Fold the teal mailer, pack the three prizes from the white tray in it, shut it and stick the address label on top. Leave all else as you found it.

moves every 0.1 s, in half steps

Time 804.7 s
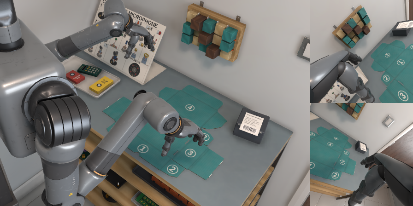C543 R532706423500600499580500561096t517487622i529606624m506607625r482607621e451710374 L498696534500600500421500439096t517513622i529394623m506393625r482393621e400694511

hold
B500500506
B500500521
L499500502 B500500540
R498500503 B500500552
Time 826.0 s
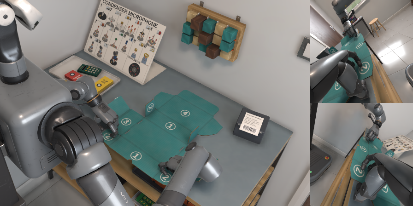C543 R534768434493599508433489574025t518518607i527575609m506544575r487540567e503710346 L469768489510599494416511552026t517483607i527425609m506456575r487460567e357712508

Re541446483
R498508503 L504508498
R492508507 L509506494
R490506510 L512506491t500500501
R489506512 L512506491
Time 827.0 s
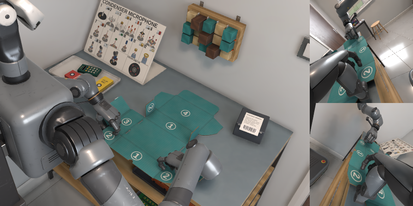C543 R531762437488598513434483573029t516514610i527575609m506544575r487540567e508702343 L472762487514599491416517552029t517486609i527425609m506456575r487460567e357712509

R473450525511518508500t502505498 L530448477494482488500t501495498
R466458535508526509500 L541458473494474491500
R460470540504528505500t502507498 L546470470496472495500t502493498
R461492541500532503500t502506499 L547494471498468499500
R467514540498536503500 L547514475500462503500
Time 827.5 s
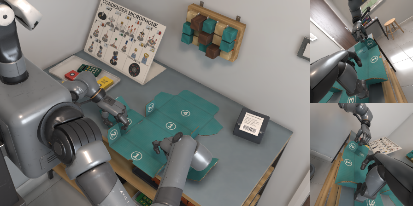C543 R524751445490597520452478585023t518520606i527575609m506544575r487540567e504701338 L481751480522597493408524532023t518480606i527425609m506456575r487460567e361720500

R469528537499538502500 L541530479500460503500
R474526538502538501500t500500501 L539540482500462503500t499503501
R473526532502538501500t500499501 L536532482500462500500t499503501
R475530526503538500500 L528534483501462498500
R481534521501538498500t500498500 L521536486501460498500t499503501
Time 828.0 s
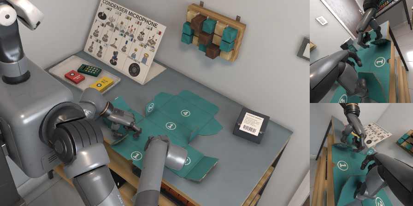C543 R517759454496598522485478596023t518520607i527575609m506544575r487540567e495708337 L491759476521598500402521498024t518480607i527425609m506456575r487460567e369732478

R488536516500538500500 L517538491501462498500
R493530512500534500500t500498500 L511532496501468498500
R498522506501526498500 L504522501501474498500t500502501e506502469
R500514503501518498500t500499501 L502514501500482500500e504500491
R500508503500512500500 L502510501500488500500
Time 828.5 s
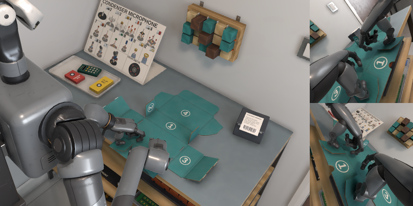C543 R516765456503597522510477597025t518518607i527575609m506544575r487540567e478719341 L494765475521597506406522473026t517483608i527425609m506456575r487460567e372735465

R505492496500496500500 L496496502500502500500e495500496
R508470489500480500500 L490474507500520500500e487496528
R519454482500470500500t500499500 L482456514500532500500e478490559
R521454476500466500500e583432473 L471452518500534500500e472484574
R529464469497464500500e579428479 L462462524500534503500t500499500e467476586
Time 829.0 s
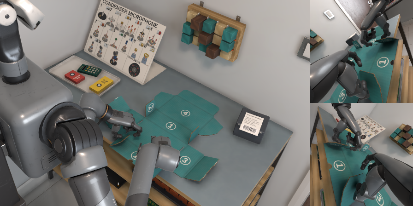C543 R519758453499597522493478597026t517517608i527575609m506544575r487540567e491709336 L490757477522598503403522489027t517484608i527425609m506456575r487460567e368733474

R536476462493464500500t500501500e570432490 L455472529500536507500t500499499e467466593
R539468465491464498500t500501500 L460468533498538509500
R535454471491464498500 L470454530500540510500
R513442482497494500500 L508448539502542511500
R487440490503538502500 L556450552502544514500
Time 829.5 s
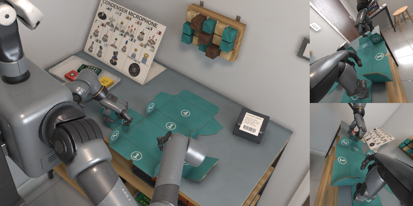C543 R527747445495599516469483594025t517517608i527575609m506544575r487540567e504694334 L482748486514599497404514524026t517483607i527425609m506456575r487460567e365722500

R478456493506548502500 L569462548502534514500
R482480497506532502500 L549482528501520508500
R486496499504520501500 L531498516502510504500
R486500499503518500500e480500490 L525504514500506503500
R486500499503516500500e492482487 L525504514500506503500
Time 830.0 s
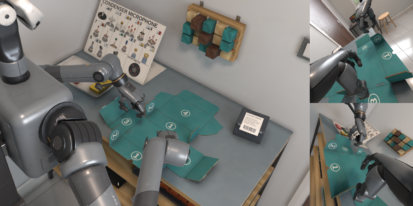C543 R522741444500598521498479598025t517517608i527575609m506544575r487540567e494693326 L495743493505600497410506543026t517482607i527425609m506456575r487460567e384715513

R496500499501518498500e514454485 L526504512503508502500
R500500500501522498500e554392491 L527504511503508502500
R477508500504520501500e554394498 L539518512502508504500
R448522503506522502500e501484496 L564550511501510506500
R444526508507526500500e462556491 L571564509504512505500
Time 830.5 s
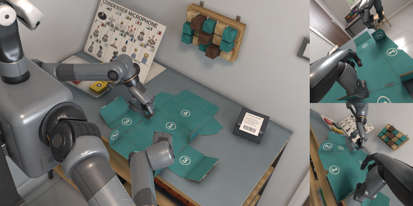C543 R516743444504597523516477596025t517517608i527575609m506544575r487540567e501678324 L505749497501600499414501550026t517482607i527425609m506456575r487460567e396713514

R468514506506518499500e466548495 L545540504503508502500
Re488516499
hold
hold
hold
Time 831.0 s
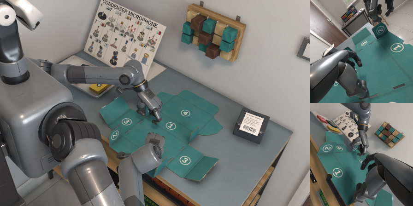C543 R512745445506597525523474594025t517517608i527575609m506544575r487540567e497684323 L511754497500600500415500553026t517482607i527425609m506456575r487460567e403712513

Rt500497505i500505507m500500506r500499502
Rt499489512i501516514m500507524r500500518
Rt499477515i502525514m500531544r500514542
Rt500474509i502524507m500556542r497546552
Rm500552524r495560536
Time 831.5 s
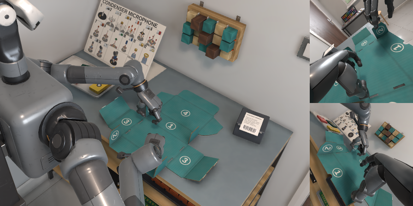C543 R512745445506597525523474594072t516497623i529601625m506570619r487552609e497684323 L511754497500600500415500553026t517482607i527425609m506456575r487460567e403712513

Ri501505499m500532507r496549513
Rt500496499m500516499
Rr499513498
hold
Rt500501500i500495501m500499499r500500499 L500502500
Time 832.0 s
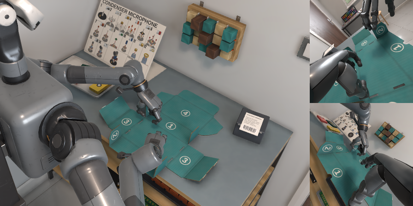C543 R512745445506597525523474594096t517487622i529606624m506607624r482605621e497684323 L511754497500600500415500553026t517482607i527425609m506456575r487460567e403712513

R492504501500506500500t500507502i499489501m500492500r501491500e494508501 L508526503
R482508501500512500500t500511502i499485501m500487500r501488500e489518502 L516554505
R479512501500514500500t500515501i499488500m500487500r501488500e478530499 L516562502
R479516501502512501500t500513500i500496500m500487500r501489500 L510556503
R480518503503510500500t500510500i500496500m500495501r500495500 L503546502500498500500
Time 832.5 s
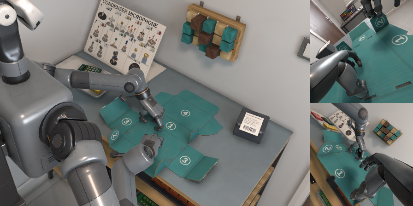C543 R508747445508597525532474591071t517502624i527589625m506591624r484590621e492690323 L514766498499600500415499553026t517482607i527425609m506456575r487460567e406714510

R482520504501508498500t500504500i500496500m500495500r500496500 L500536500
R482524507501506498500t500506500m500498500 L500522500
R487526508503504500500t500501500i500499500m500499500r500499500 Lt500500501
R493532510507502498500t500505500i500497500m500498500r500499500
R493540510512500497500t500499500i500499500m500499500
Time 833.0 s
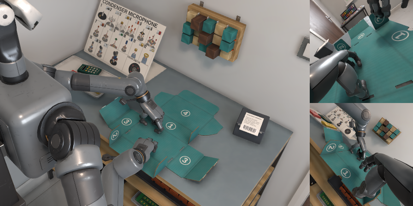C543 R504754447512595527536470589061t517509624i527586625m506587625r484587621e482700325 L514768498500600500415500553025t517482607i527426608m506456575r487460567e406714508

R493542510516500495500i500500499 L499518502i500498502
R492542507519500492500i500501500
R498536509518502493500 Lt500501502
R503530510515502494500 Li500498503
R513524515512506494500 Li500497503
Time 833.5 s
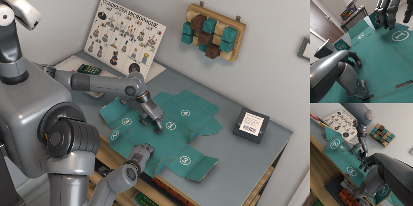C543 R502764449518589542534455583061t517508624i527586625m506586625r484586621e459710329 L514768498500600500415500553025t517482607i526426608m506456575r487460567e407714508

R524520521510508497500
R520512520506506499500 L499520502
hold
R505502504 Li500496503
hold
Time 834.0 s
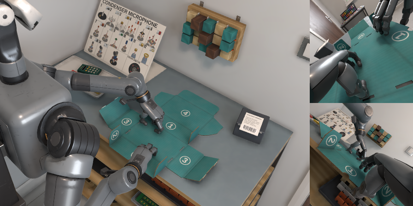C543 R505766453521587545536450579061t517508624i527586625m506586625r484586621e452715334 L514768498500600500415500553025t517483607i526426608m506456575r487460567e407714508

Lt500501502i500495503
R505490504498500503500
R508478506495500504500
R508470509489500504500
R509468512485500506500 Li501494503
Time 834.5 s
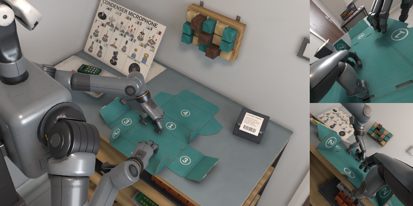C543 R506761453519590540537456581064t517505624i527586625m506586625r484586621e461714332 L514768498500600500415500553025t517482607i526426608m506456575r487460567e407714509

R511466516484500508500e606480493 Lt500501502
R514466518487500508500t499504500
R517470523487500508500t500506500
R520474530484498508500t500507500 Li500493503
R525482537477498510500t500508500
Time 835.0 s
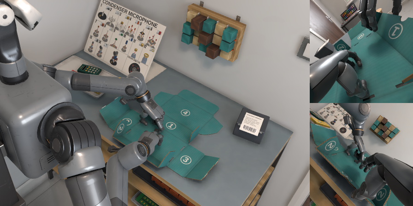C543 R510754458513595527540470587066t516503623i527586625m506586625r484586621e485710334 L515768498500600500415500553025t518482607i526426609m506456575r487460567e407714509

R528490539473500512500t501509500 Li501493504
R528498539469500514500t501510501 Lt499501503
R523506535469498514500t501510501 Li501492504
R521512529472498514500
R519518525476500512500t501508500 L497522500t499502502
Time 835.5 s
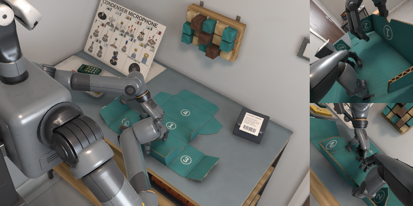C543 R515755465501600501542498591061t517508624i527586625m506586625r484586621e507710351 L515768498500600500415500553024t518481608i527425609m506456575r487460567e407714509

R511528516480500510500
R505538506481500508500 Li501492503
R503540500485500506500
R500538497490500507500t500503500 Lt498503501
R500534500t500502501 Li501492502
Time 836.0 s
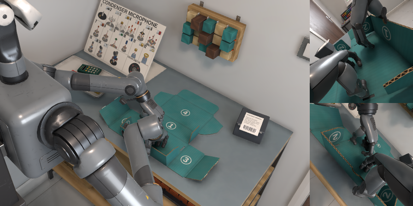C543 R515762464495599488542513590058t517512623i527586625m506586625r484586621e511711358 L515768498501600500415501553024t518481608i527425609m506456575r487460567e407714509

R503530502t499500501 L498522499t498504501
R505528504496500502500t499500501
R503526502491500506500 L499522502
R508522503479500517500t500501500i500502500
R510518507467500527500t500501500m500502501 Lt500503501i500495502
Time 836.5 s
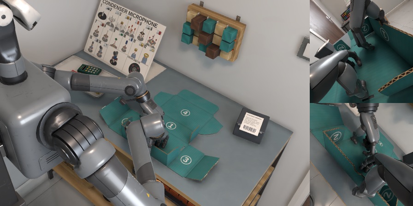C543 R515763465489598482541521589058t517509624i527583624m506584624r484586621e512712361 L514768498501600500415501553026t516482608i527424609m506456575r487460567e407714508

R508518506470500523500i500503501m500503501 Lt501499500i500502500m500500499r500500499
R503522500483500512500t500500499i500504501 Lt501495499i499505499m500500497r500500497
Ri501506501m500506502 L498520503t501492499i499508498
R501524496t500499500i501507501 Lm500500497r500500497
Ri501507500m500506501 Lt501495500i500504500m500500497r500500497
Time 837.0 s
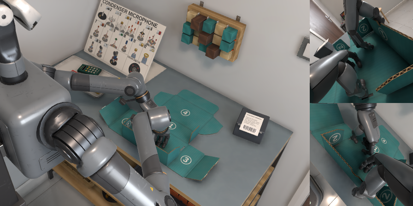C543 R516762466483595475539530587059t517508623i527583625m506583624r484586621e515711367 L514769498500600501415499553020t516479606i526431607m506456572r487460563e407714508

Rm500507501 L502514501t501497501i500500501m500500497
R500526497i501508499 L501484498t501499501i500498501m500500499r500500499
R501528496i501509500m500508502 L498444499500498500500t501502502i501495502m500500502r500500502
R501528496 L491408508t500506501i500493501m500500505r500500505
R501530496t500502500i501510500m500509502 L481400518t500506501i501494501
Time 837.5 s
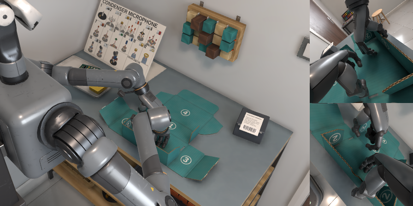C543 R516762466483595475539529587060t517506624i527583625m506583624r484586621e515711366 L512755498500600501414500552024t517482608i527426608m506456573r487460565e404712511

Ri501510500m500510502 L477412527
Rt499503500i501511500 L479424531
R501530496491500506500m500511502 L488446526496498502500
Ri501512500 L499466514490496503500
Ri501512499m500512502 L507480508484492505500
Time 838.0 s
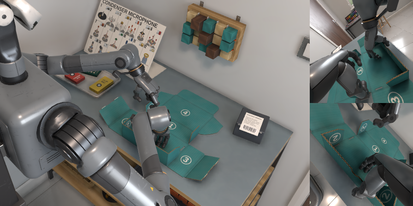C543 R516762466484595475539530587059t517508624i527583625m506584624r484586621e515711367 L507739503499600496413501550028t517484608i527423609m506456575r487460567e400708517

Ri501513499 L510484510475486506500
Rm500512502 L512486514467480507500
Ri501513499m500513502 L512490517460476510500
Rt500501500i501514499 L514492518450472512500
Rm500514502 L514494518443468512500
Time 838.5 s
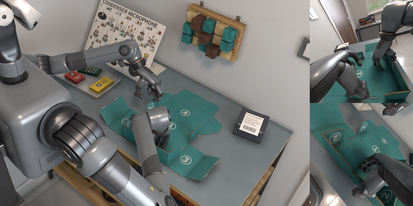C543 R515762466484595475539530587059t517508624i527584625m506584624r484586621e515711367 L509734505496592460404508528028t517484608i527423609m506456575r487460567e403708516

Ri501515499 L517498521435464513500
R501532498 L517502523431460515500
Rm500514502 L517506523425456516500
Ri502516499m500515502 L516510522417452517500
L519512522410450519500
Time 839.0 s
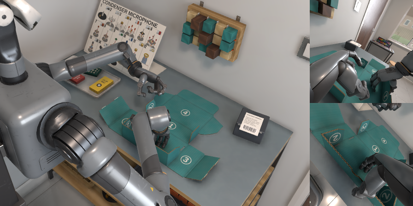C543 R515762466484595475539530587060t517508624i527584625m506584624r484586621e515711367 L513732508512544411401497485028t517484608i527423609m506456575r487460567e403714510

Rm500516502 L520516520409448521500
L515514514436464514500
Ri502517498 L508508509474484505500
Rm500516502
hold
Ri502517498m500517502
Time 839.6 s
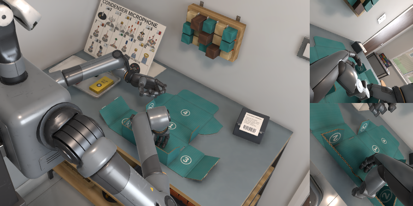C543 R515762466484595475539529587061t517508624i527585625m506585624r484586621e515711367 L515732509530511405407481468028t517484608i527423609m506456575r487460567e400721503

hold
Rt500501500i502517498 L506506505499500502500
Rt499500500m500518501 L510508507
Rt499500500 L511510508
Rt499500500
Rt500501500i502517498
Rt500501500m500518501
hold
Rm500519501 Li500499501
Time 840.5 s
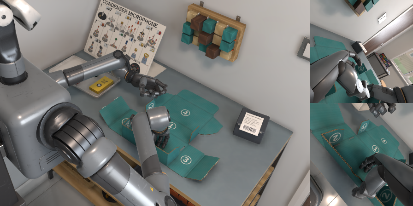C543 R515762466484595475539529587061t517507624i527586625m506585624r484586621e515711367 L516733509530511405407480469028t517484608i527423609m506456575r487460567e401720503

Lt516496504i501489505m500500508r500500502
Lt539472501i503471507m500486534r500499519
Lt550449489i505448496m500441549r498470549
Lt536433472i505451487m500399523r494419543
Lt508437464m500409497r491401511
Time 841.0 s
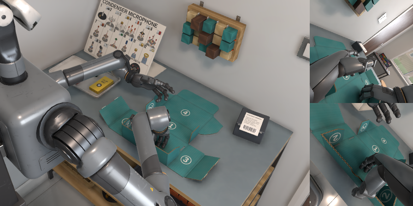C543 R515762466484595475539529587061t517507624i527586625m506585624r484586621e515711367 L516733509530511405407480469038t574429594i532368606m506381624r484410621e401720503

Rm500520501 Lt490458474i502487490r493423482
Lt486480488i501493493m500486490
Li501495495m500493492r499490491
L508518509t494496498m500495494
L515558519r500499499
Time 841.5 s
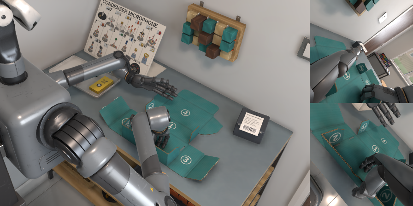C543 R515761465484595475539529587062t517507624i527586625m506586624r484586621e515711367 L517735510530511405407480469028t560398574i533358597m506348603r478356597e401720503

Rm500520501 L524594528m500498498r500499499
Ri502516497 L522590524t500501500r500499498
L513566515t500501500
L502534501t499500500
Rm500521501 L491514488503502500500r500499498
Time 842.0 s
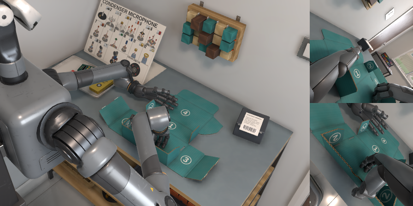C543 R515762466484595475539529587064t517507624i528590624m506586624r484586621e515711366 L518751512529511405407480469029t558397574i533358597m506347601r478357599e412716503

Ri501512499 L476508479514512495500
Ri501511499 L465506476525524487500
Ri501510500 L459508479543538477500
Ri501509500 L457512477552546472500r500498497
Ri501509500 L459516479555544471500
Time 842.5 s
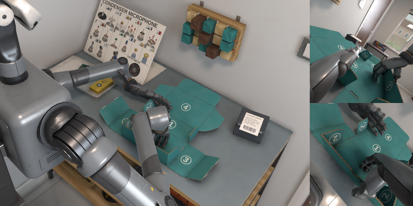C543 R515761466484596475539529587063t517507623i527588625m506586625r484586621e515711366 L507752506507541409400506495028t558397574i533358597m506347601r478357599e407718504

Ri501509500m500521501 L462520481552538472500
L467524480551532473500r500498497
Ri501509499 L473528482548524474500r500498496
Ri501508499m500521500 L477530480543516473500r500498496e450520492
L480532480539512475500r500498496
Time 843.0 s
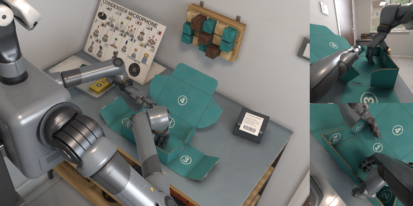C543 R515761466484596475539529587063t517507623i527588625m506586625r484586621e515711366 L499758503506577436408528526028t558397574i533358597m506347601r478356598e398721504

Ri501507499 L482532481533510477500r500499496
L485534481524510478500r500499496
Ri501506499 L486534482516510482500r500501498
Ri501505500 L487530480509508484500r500498495
L489528482503506490500r500500499
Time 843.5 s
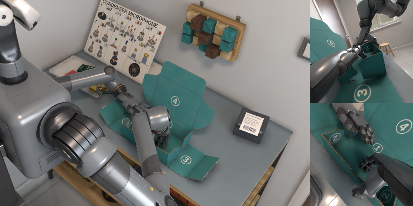C543 R515761466484596475539529587063t517507623i527588624m506586624r484586621e515711367 L495763498518585451417540539028t558397574i533358597m506347601r478354591e388725499

Rt500502501 L490526480r500501501
Ri500504501 L491524483496504502500r500502504
Ri500503500 L492524487493504502500
Rt500502500i500501500m500510501r500498500 L500520490487504500500r500502504
Rt500511499i500494500m500499500r500496500 L506516492481504498500r500502504
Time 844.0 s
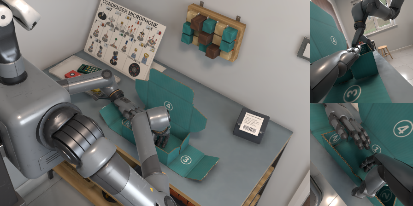C543 R515761466484596475539529587063t517507624i527588625m506586624r484585621e515711367 L493765493519582447420545540028t558397574i533358597m506347601r478354593e386727496

Rt501522498i499487500m500494500
Rt502528495i499483499m500492499 L504516498r500503504
R500532493t501515499i499490500m500496500 Lr500503504
Rt500504500i500498500m500501500r500499500 Lr500503504
R504526498t499494501i501508501m500505501 L503518502r500503504
